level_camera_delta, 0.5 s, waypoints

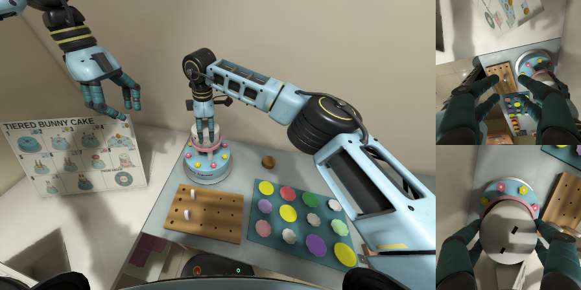R -44 365 395, 0 100 1, 10 1 -99, 79, tips 19 -48 133, 19 48 133, -19 49 133, -19 -48 133. L -236 217 308, 16 98 -8, 45 0 90, 29, tips 19 23 131, 19 -22 131, -19 -22 131, -19 23 131. Base. Camera 579, 0 75 66, 100 0 0

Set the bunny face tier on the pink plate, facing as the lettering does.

R500500500500500500515t500491500i500510500m500509500r500490500 L500500500500500500501t500500500i500500501m500500501r500500500 B500500500
